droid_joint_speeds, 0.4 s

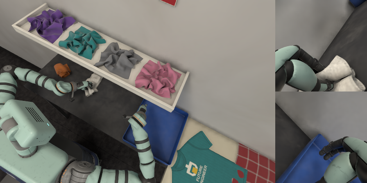R joints 46 81 -2 120 95 -99 72, 556 -338 907, 9 1 -100, 100 -1 9, 68, tips 12 -1 105, 18 79 105, 3 79 105. L joints 90 64 -74 126 41 -63 94, 574 60 826, 36 -20 -91, -80 44 -41, 8, tips 12 -25 106, 18 -45 106, 3 -46 107. Torso joints 100. Base. Camera 238 -366 1776, 45 11 -89, 45 -88 12

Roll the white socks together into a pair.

[0.00, 0.00, 0.00, 0.00, 0.00, 0.00, 0.00, 0.16, 0.000, 0.000, 0.000, 0.000, 0.000, 0.000, 0.000, 0.000, 0.000, 0.23, 0.00, -0.09, -0.09, 0.49, 0.02, -0.24, 1.00, 0.001, -0.016, -0.003, -0.001, 0.001, -0.002, 0.000, 0.004, -0.002, 0.000, 0.000, 0.000, 0.000]
